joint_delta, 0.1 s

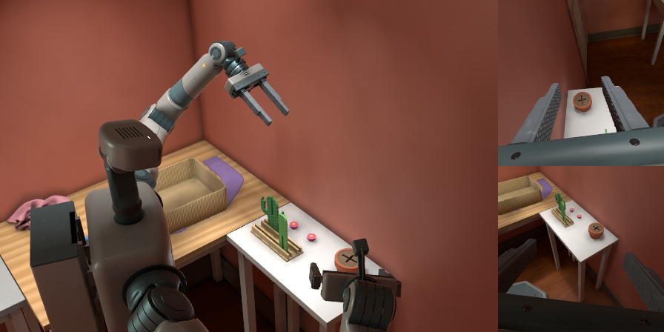R joints 54 63 -2 117 -56 90 -7, 457 -294 491, 23 81 -53, 93 -34 -12, 128. L joints 61 73 -17 106 -58 83 -27, 526 369 501, 40 -74 -54, -90 -43 -6, 60. Torso joints 701. Base. Camera 51 -1132 1372, 21 81 -55, 96 -28 -6

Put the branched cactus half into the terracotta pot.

L360561520513522452400500 B500500500
